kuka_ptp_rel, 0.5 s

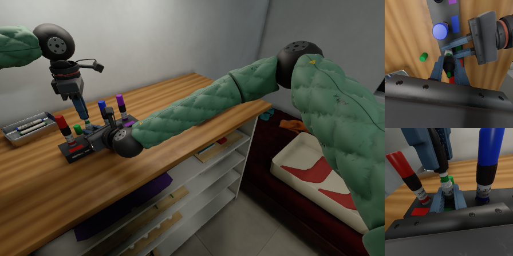R joints 100 7 -112 113 -8 -46 -67, 654 354 57, 53 83 -17, 84 -54 0, 20. L joints 122 64 -112 118 104 -90 164, 653 351 129, 0 0 -100, -93 -38 0, 24. Torso joints 442. Base. Camera 149 4 437, 80 -1 -59, -1 -100 0

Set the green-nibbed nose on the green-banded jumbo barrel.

R: GRIP(0.5)
L: PTP_REL {A1 -1.42, A2 0.15, A3 -0.31, A4 0.37, A5 -1.31, A6 1.17, A7 0.20}
L: GRIP(0.5)
